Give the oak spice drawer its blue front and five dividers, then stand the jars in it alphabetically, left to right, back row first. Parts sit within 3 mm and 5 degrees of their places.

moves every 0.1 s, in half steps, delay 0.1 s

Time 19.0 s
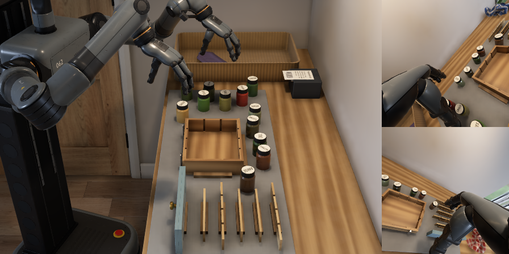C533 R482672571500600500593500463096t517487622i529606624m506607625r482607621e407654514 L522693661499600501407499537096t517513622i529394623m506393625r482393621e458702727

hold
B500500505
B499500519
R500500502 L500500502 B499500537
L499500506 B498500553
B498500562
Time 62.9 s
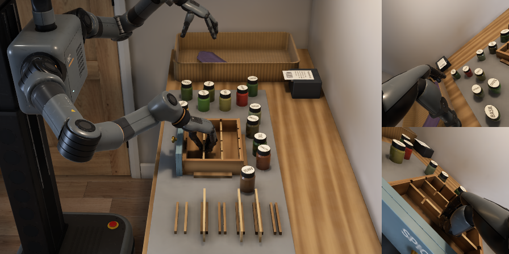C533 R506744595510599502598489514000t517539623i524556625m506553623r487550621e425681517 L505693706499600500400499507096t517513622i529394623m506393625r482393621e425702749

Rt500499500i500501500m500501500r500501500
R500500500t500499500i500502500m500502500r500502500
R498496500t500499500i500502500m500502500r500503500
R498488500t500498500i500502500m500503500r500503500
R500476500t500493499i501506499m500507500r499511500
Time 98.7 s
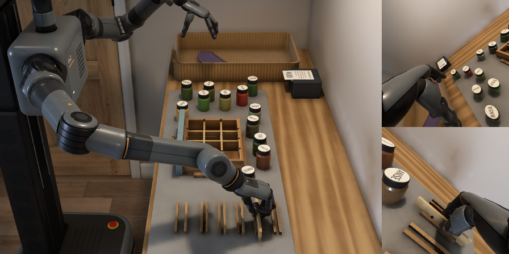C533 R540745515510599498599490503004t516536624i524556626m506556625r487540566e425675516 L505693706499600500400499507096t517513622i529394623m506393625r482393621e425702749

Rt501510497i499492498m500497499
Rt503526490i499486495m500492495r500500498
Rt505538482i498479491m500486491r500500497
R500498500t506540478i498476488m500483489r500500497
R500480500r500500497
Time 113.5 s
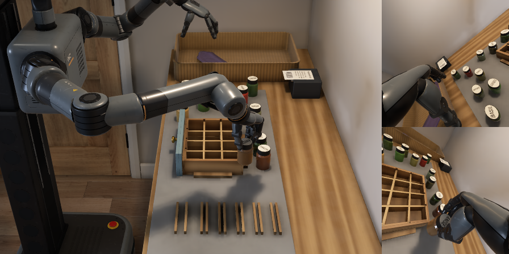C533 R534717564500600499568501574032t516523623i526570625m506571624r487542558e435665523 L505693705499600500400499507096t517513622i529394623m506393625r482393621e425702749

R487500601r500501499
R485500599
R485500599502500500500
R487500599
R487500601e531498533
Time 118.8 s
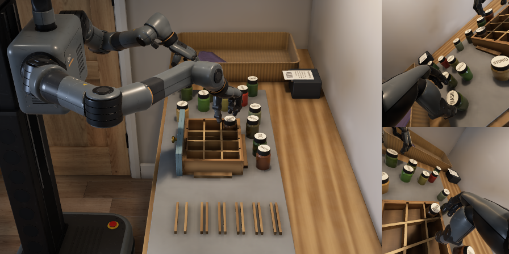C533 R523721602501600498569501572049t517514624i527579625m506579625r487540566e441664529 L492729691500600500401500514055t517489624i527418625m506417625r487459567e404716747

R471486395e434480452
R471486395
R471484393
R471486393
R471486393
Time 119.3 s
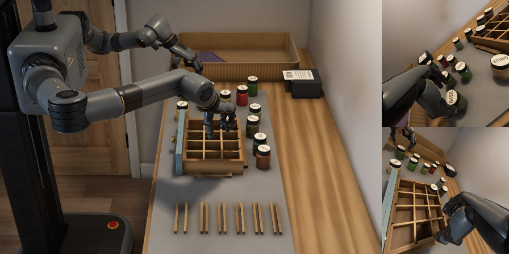C533 R515716573501600499569500572049t517514624i527579625m506579625r487540567e422659516 L492730691500600500401500514056t517489624i527417625m506417624r487459567e404716747

R471486393
R471486393
R471486395
R471486395
R471486395
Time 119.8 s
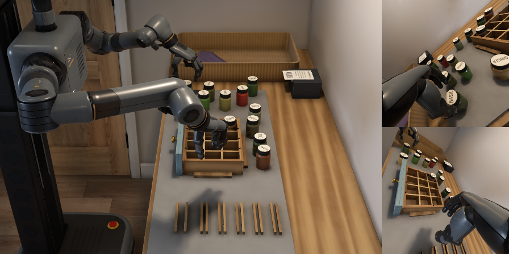C533 R507713543501600499569500572049t517514624i527579625m506579625r487540567e406655510 L492730691499600500401500514056t517489624i527417625m506417624r487459567e404716747

R473484395
R473486399
R477492418
R485504444
R492510471
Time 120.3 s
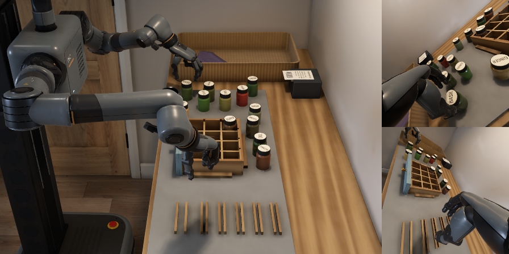C533 R499709518500600499569500572049t517514624i527579625m506579625r487540567e398653509 L492730691500600500401500514056t517489624i527417625m506417624r487459567e404716747

R499506490
hold
hold
hold
hold
L500514498
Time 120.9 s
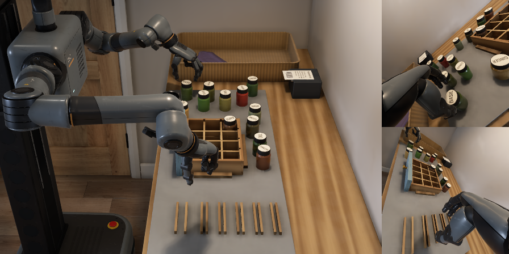C533 R499711515500600499569501572049t517514624i527579625m506579625r487540567e398653509 L492730691500600500401500514056t517489624i527417625m506417624r487459567e404716747

L500528498
L500530500
L498528500
L498516500
L500504500
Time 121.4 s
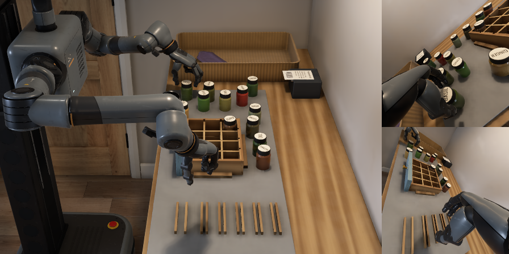C533 R499711516500600499569501572049t517514624i527579625m506579625r487540567e398653509 L492736691499600500401499514056t517489624i527417625m506417624r487459567e401718747

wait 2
L500500500t500497500i500503500m500503500
Lt500495500i500505500m500505500
Li500505500m500505500
Lt500496500i500505500m500505500
Lt500496500i500505500m500505500
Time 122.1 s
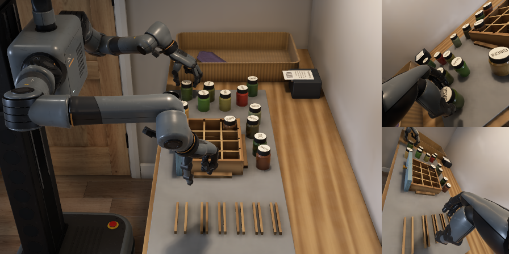C533 R499711516500600499569501572049t517514624i527579625m506579625r487540567e398653509 L492736691499600500401500514047t517485624i526422625m506422624r487459567e401718747

Lt500496500i500505500m500505500
Lt500496500i500505500m500505500
Lt500496500i500505500m500505500
Lt500496500i500505500m500505500
Lt500493499i500503499m500503499
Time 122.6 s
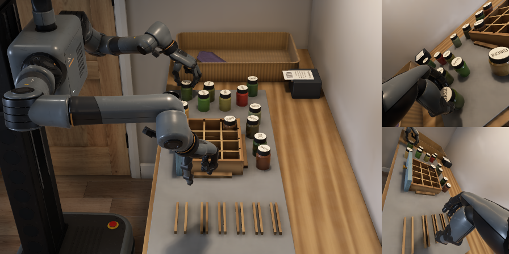C533 R499711516500600499569501572049t517514624i527579625m506579625r487540567e398653509 L492736691500600500401500514036t517481624i526429625m506429625r487459567e401718747

Lt501477494i499510497m500509496r500500497
Lt503463487i499517495m500515493
L500496500t504462486i499519495m500517493r500500497
L500482500t505461485i498521494m500520492r500500497
L500462498r500500497
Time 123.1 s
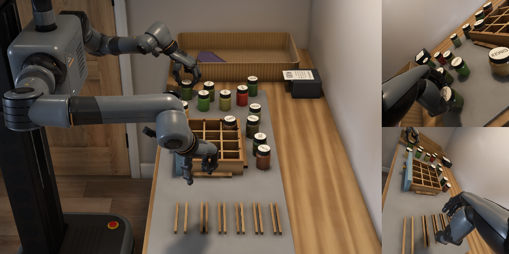C533 R499711516500600499569501572049t517514624i527579625m506579625r487540567e398653509 L492736691499600500401499514032t516478623i526430625m506429624r487459563e401718747

L503436488500502500500t505462485r500500497
L510420475500506500500r500500497
L520426454500512502500
L528440430500518502500r500499497
L536460415500522500500
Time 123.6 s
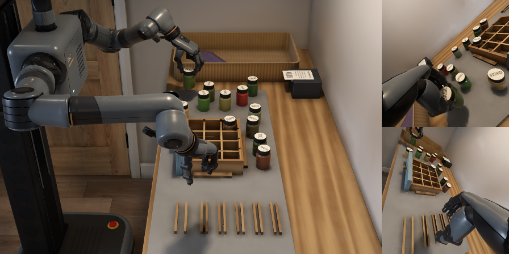C533 R499710516500600499569501572049t517514624i527579625m506579625r487540567e398653509 L496719683499600500402499520032t516478623i526430625m506430624r487459559e414714746

L538474409500526500500
L538482407500526500500
L538484407498524498500
L538484407498524498500
L538484405498526500500
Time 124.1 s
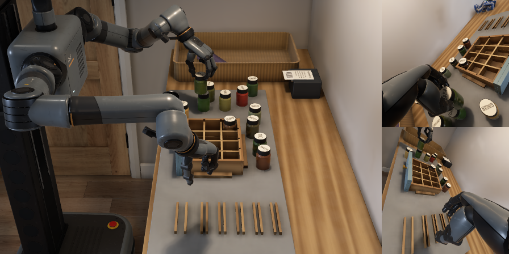C533 R499711516500600499569501572049t517514624i527579625m506579625r487540567e398653509 L506712658499600501409499542032t516478623i526430625m506430624r487458557e439709734

L538484405498526500500
L538484405498524498500
L538484405498524498500
L538484405498526500500
L538484407498526500500t506462485r500499499
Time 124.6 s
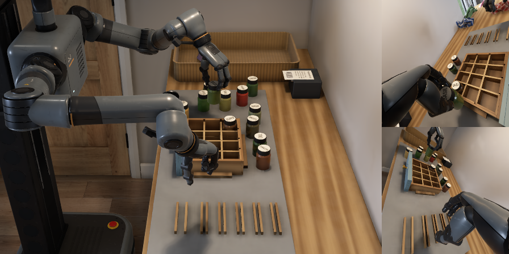C533 R499711516500600499569501572049t517514624i527579625m506579625r487540567e398653509 L517708632499600501422498563032t516478623i526430625m506430624r487458557e456703716

L538488409498524498500
L534506415498522498500
L528526428498518498500
L520544450496512500500
L513556471496508500500
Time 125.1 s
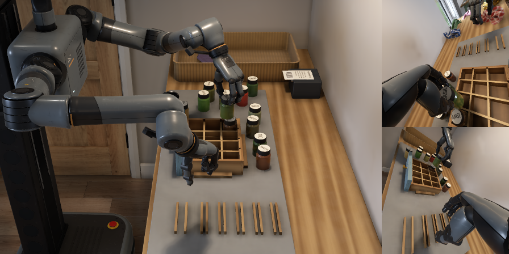C533 R499711515500600499569501572049t517514624i527579625m506579625r487540567e398653509 L526709609499600501436498577032t517478623i526430625m506430624r486457556e464695697

L507554489
L502540498
L500520500
hold
hold
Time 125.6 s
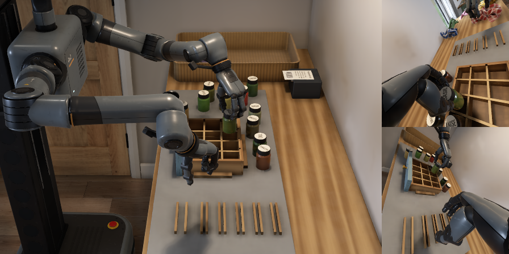C533 R499711516500600499569501572049t517514624i527579625m506579625r487540567e398653509 L527720607499600500438499579032t517478623i526430625m506430624r486457556e463700694

hold
L500500502
hold
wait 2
L502510502
L506522505498500500500
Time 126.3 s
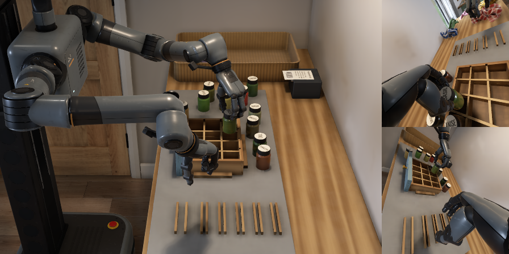C533 R499711516500600499569501572049t517514624i527579625m506579625r487540567e398653509 L527720607499600500438500579032t517478623i526430625m506430624r486457556e463700694

L504534502
L502540500
L500546500
L500544500
L500536500
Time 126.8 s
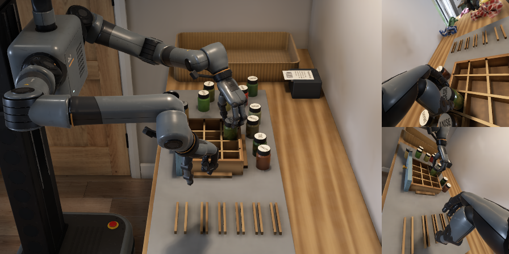C533 R499711516500600499569501572049t517514624i527579625m506579625r487540567e398653509 L528729607499600499438500579032t517478623i526430625m506430624r486457556e461704695

L500522500
L500512502
L500506502
hold
hold
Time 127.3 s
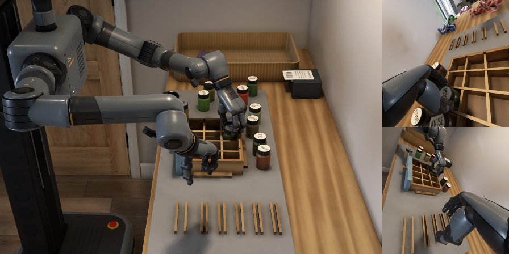C533 R499710516500600499569501572049t517514624i527579625m506579625r487540567e398653509 L528735607499600499438500579032t517478623i526430625m506430624r486457556e460706695

L500502500t503480495i499511497m500510497
L500500500t500501500i500501500m500501500
Li500499500m500499500
Lt500501500i500498500m500498500
L498494500t500501500i500498500m500498500
L498486500t500502500i500498500m500498500
L500472500t500508500i501492500m500491500r500501504
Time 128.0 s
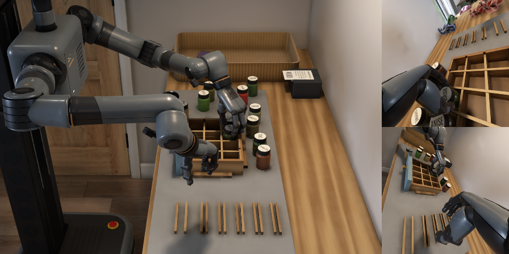C533 R499711515500600499569501572049t517514624i527579625m506579625r487540567e398653509 L528735607499600499438500579037t517481624i526427625m506427624r486457556e460706695

L500460504t500506500i501494500m500492500r500503506
L492446523t500503500i500497500m500496500r500503507
L484442547m500501500r500501506
L477464574t500499500r500500504
L472494594502502500500r500499503
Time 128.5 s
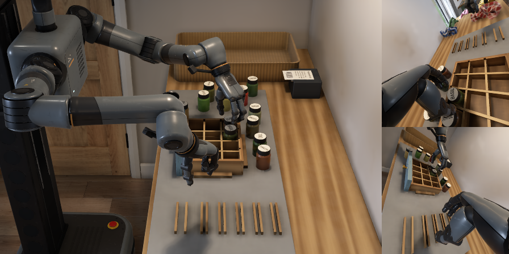C533 R499711515500600499569501572049t517514624i527579625m506579625r487540567e398653509 L526723612499600499438501579050t517487624i526421625m506420625r487460564e461703699

L469510602
L469512602r500500501
L469514602
L469514602502500500500
L467512602
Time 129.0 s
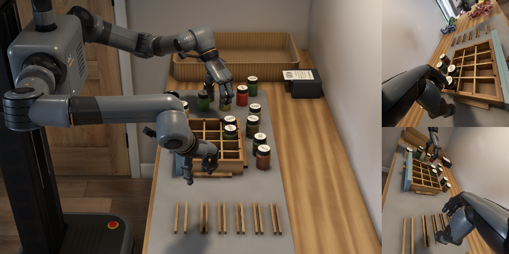C533 R499711516500600499569501572049t517514624i527579625m506579625r487540567e398653509 L518724639500600499439500579048t517486624i526421625m506421625r487460567e450709721

L467512600
L470512596502502502500e438492567
L472514590
L480516565
L489518537
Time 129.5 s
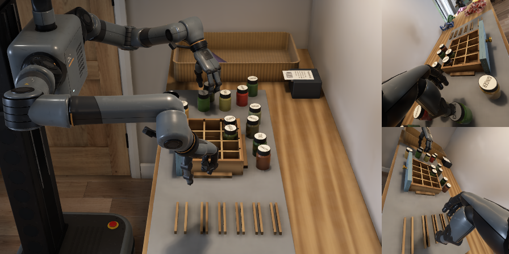C533 R499710516500600499569501572049t517514624i527579625m506579625r487540567e398653509 L510727665500600500439500580048t517486624i526421625m506421625r487460567e433708740

L497512516
L500506504
hold
hold
hold
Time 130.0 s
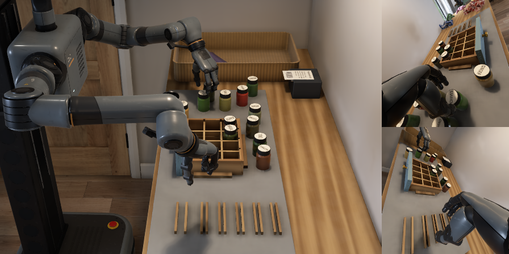C533 R499711516500600499569501572049t517514624i527579625m506579625r487540567e398653509 L508730670499600500439499580048t517486624i526421625m506421625r487460567e429709742

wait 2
L498514498t500502500i500498500m500498500
L496528498
L498532498
L500528500500500498500
L500518500
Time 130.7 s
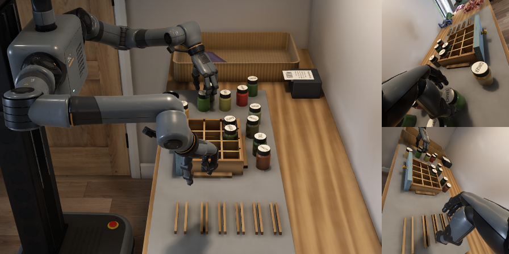C533 R499711516500600499569501572049t517514624i527579625m506579625r487540567e398653509 L508735670499600500439499580052t517487624i527420625m506419625r487460567e428710742

hold
hold
hold
Lt500494500i500505500m500505500
hold
Li500505500m500505500
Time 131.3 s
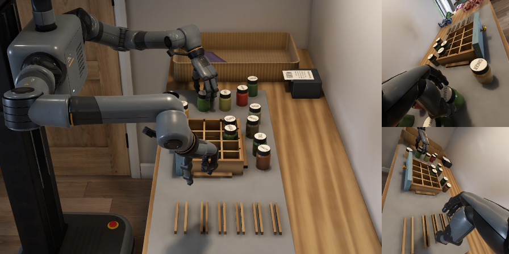C533 R499711516500600499569501572049t517514624i527579625m506579625r487540567e398653509 L508737670500600501439500580046t517485624i526422625m506422625r487460567e427711742

Lt500496500i499505500m500505500
Lt500496500i499505500m500505500
Lt500496500i499506500m500505500
Lt500501500i500503500m500505500
Lt500499500m500501500
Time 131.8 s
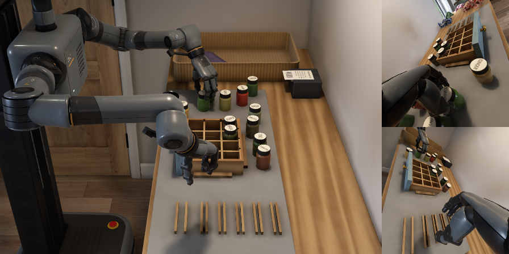C533 R499711516500600499569501572049t517514624i527579625m506579625r487540567e398653509 L508737670500600501439500580036t517481624i526429625m506429625r487460567e427711742

Lt501483497i499508498m500506498r500500498
Lt503468491i499515496m500512495r500500497
Lt504460485i498520494m500518493r500500497
Lr500500497
L500490498t505461485i498522493m500520492r500500497
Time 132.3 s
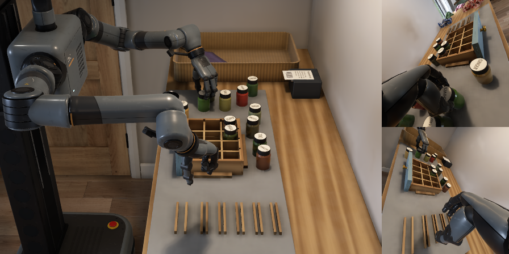C533 R499711516500600499569501572049t517514624i527579625m506579625r487540567e398653509 L508737670500600501439500580032t516478623i526430625m506430624r487460564e427711742

L500472498r500500497
L503448486r500500497
L507428466
L513428445r500499497
L519446421
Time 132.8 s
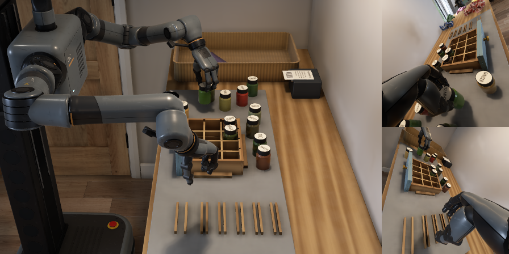C533 R499710516500600499569501572049t517514624i527579625m506579625r487540567e398653509 L509724665500600500439500580032t516478624i526430625m506430624r487460559e432708741

L522464408
L525474402r500499499
L525478400498498500500
L523480400
L523480400
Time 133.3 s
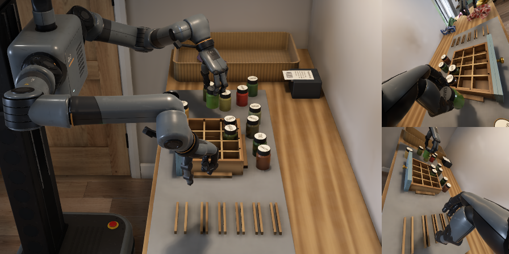C533 R499711516500600499569501572049t517514624i527579625m506579625r487540567e398653509 L516716639499600501439499579032t516478624i526430625m506430624r487458557e450704724

L525480400
L525480400
L523480400
L523484400
L525488402
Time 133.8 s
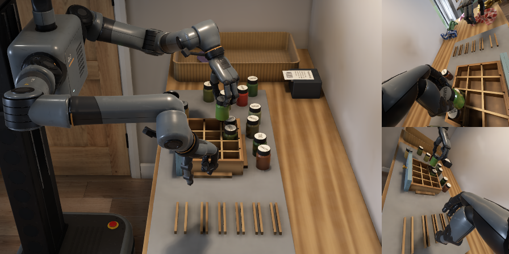C533 R499711515500600499569501572049t517514624i527579625m506579625r487540567e398653509 L523711611499600501439499579032t516478624i526430625m506430624r487458557e463697702

L521506416
L516532435
L511546461
L507544485498498498500
L502532496
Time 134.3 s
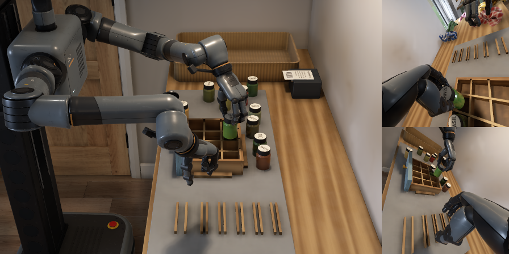C533 R499711515500600499569501572049t517514624i527579625m506579625r487540567e398653509 L527717593500600501439499579032t516478624i526430625m506430624r487458557e465693684

L500514500t507461484r500499500
hold
hold
hold
hold
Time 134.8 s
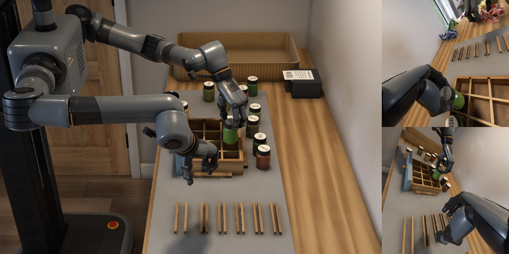C533 R499711515500600499569501572049t517514624i527579625m506579625r487540567e398653509 L527720593500600500438500578032t518478624i526429625m506430624r486457557e465695684

hold
hold
L500508502
L502520502500500498500
L502534502
L500542500t504461485m500519492
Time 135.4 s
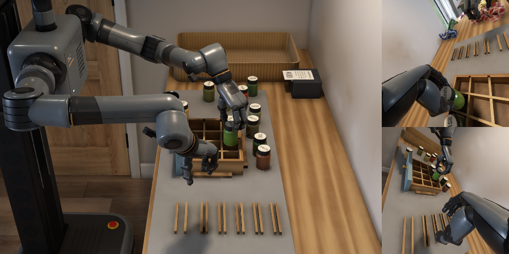C533 R499711516500600499569501572049t517514624i527579625m506579625r487540567e398653509 L528723593501600500438500578032t518478623i526429625m506430624r486457557e464697684

L500546500
L500544500
L498536500
L498522500
L500510500
